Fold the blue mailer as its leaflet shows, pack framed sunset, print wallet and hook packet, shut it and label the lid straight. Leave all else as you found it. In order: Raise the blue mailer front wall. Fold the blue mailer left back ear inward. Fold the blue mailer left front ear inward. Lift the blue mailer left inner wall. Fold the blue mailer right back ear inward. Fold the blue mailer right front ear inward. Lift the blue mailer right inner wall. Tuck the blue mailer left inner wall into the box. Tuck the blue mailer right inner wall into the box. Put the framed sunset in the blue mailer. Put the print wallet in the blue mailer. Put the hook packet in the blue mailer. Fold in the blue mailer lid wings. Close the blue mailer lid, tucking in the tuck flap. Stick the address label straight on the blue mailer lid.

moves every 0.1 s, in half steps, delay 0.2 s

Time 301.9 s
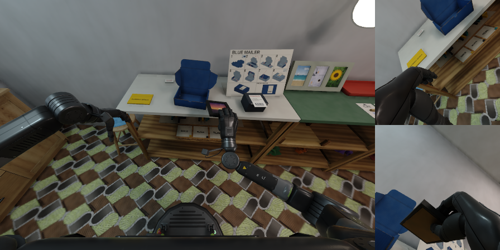C550 R539607361501524597500403524007t515536624i520559625m504558625r488556621l472556609e602613261 L423610340498600493474493404096t515512623i521394624m504394625r488393622l472396602e366569261 E500548

B499475485
B500489493
hold
hold
hold
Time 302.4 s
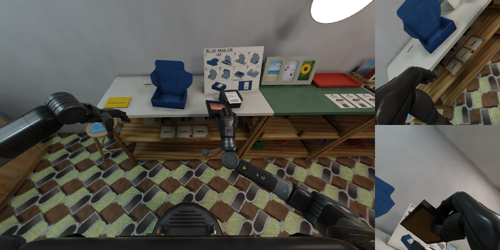C550 R538607361501524597500403524007t515536624i520559625m504558625r488556621l472556609e600613262 L422610340498600493474493404096t515512623i521394624m504394625r488393622l472396602e364569261 E500548

hold
hold
hold
hold
hold
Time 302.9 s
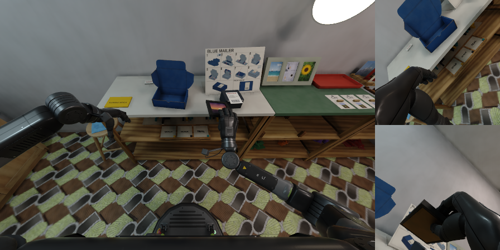C550 R539607361501524597500403524007t515536624i520559625m504558625r488556621l472556609e602613261 L424610340498600493474493404096t515512623i521394624m504394625r488393622l472396602e367569261 E500548

hold
hold
Rr500497499
hold
hold
hold
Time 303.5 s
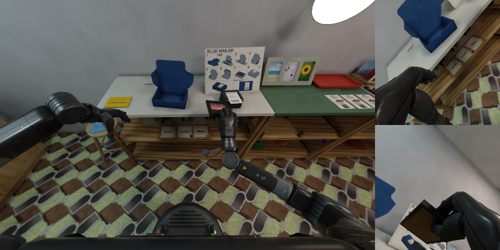C550 R539607361501524597500403524007t515536624i520559625m504558625r487556621l472556609e602613262 L424610340498600493474493404096t515512623i521394624m504394625r488393622l472396602e366569261 E500548

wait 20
Rt501521492r501496498
hold
hold
hold
hold
hold
hold
hold
hold
hold
hold
hold
hold
hold
Rr500497499
hold
hold
hold
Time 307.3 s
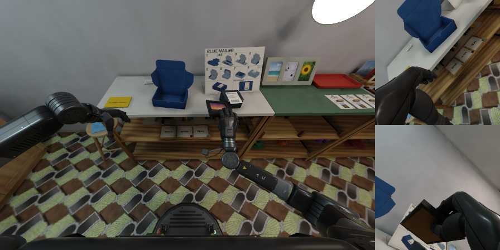C550 R539607361501524597500403524007t515536624i520558625m504558625r488556621l472556609e602613262 L424610340498600493474493404096t515512623i521394624m504394625r488393622l472396602e366569261 E500548

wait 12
B507500501
B520500502
L502500504 B536501503
B547501504
B552501504
